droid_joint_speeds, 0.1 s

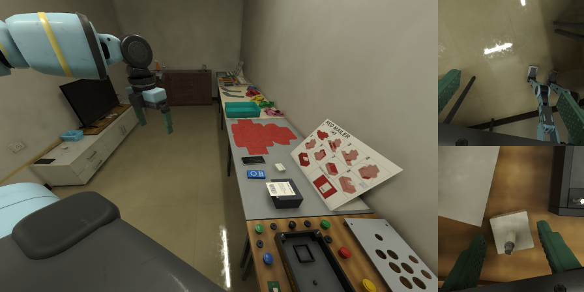R joints 80 76 -99 114 -95 64 -101, 300 -369 48, -18 17 -97, 68 73 1, 58. L joints -6 125 25 99 122 -85 22, 420 425 413, 0 0 -100, 0 -100 0, 110. Torso joints 488. Base. Camera 130 39 647, 72 37 -59, 45 -89 0

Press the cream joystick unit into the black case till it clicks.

[-0.09, -0.10, -0.03, -0.11, -0.07, -0.08, 0.02, 0.47, -0.01, 0.01, 0.00, -0.01, 0.00, 0.00, 0.00, 0.00, 0.001, 0.000, 0.000, 0.00]
